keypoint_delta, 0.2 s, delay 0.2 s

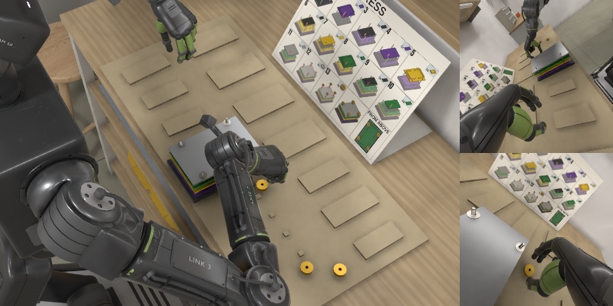R 67 1144 749, -1 100 0, 85 1 53, 37, tips 15 21 124, 24 73 126, 6 73 125, -10 40 66, -22 39 59. L -135 1063 1060, 1 100 0, -72 1 70, 30, tips 15 -25 125, 24 -69 126, 6 -70 126, -10 -40 66, -21 -39 60. Base. Camera 1191, 0 81 58, 100 0 0

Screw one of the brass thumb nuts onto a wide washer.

R500525500497501498504501503t500500500i499500500m500500500r500500500l500500499 L500500500503500497497500503t500499499i500500500m500500500l500500500 B500500500
